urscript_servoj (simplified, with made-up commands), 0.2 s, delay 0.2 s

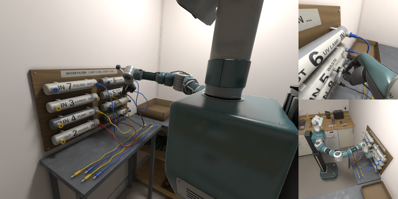R joints 99 45 -93 71 50 -78 118, 747 -354 278, 52 10 -85, 20 -98 0, 2, tips 16 35 124, 16 58 125, 6 46 62, -10 43 56, -22 42 51. Torso joints 692. Base. Camera 6 312 505, 58 -77 -27, -79 -61 5
servoj([1.7232, 0.7819, -1.6311, 1.2314, 0.8705, -1.3616, 2.0603])
rq_move(250)
set_thumb([0.016, 0.035, 0.124])
set_index([0.016, 0.058, 0.125])
set_middle([0.006, 0.046, 0.062])
set_ring([-0.010, 0.043, 0.056])
set_little([-0.022, 0.042, 0.051])
set_torso([0.692])
set_base([0.000, 0.000, 0.0000])

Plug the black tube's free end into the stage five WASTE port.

servoj([1.7218, 0.7764, -1.6302, 1.2227, 0.8702, -1.3582, 2.0573])
rq_move(255)
set_thumb([0.016, 0.045, 0.121])
set_index([0.018, 0.048, 0.122])
set_little([-0.021, 0.042, 0.051])
set_base([0.000, 0.000, 0.0005])
